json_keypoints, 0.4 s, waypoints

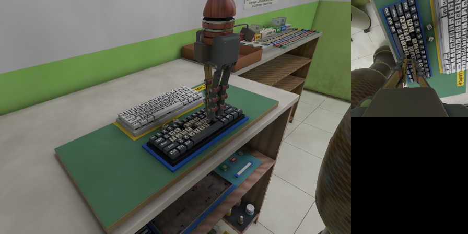R 389 280 91, 0 0 -100, 100 -8 0, 14. Camera 45 595 364, 72 -43 -54, -53 -85 -3
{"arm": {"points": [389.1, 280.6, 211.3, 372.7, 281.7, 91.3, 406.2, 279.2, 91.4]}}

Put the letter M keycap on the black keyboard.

{"arm": {"points": [385.8, 286.5, 201.8, 369.7, 283.7, 81.8, 402.2, 289.2, 81.9]}}
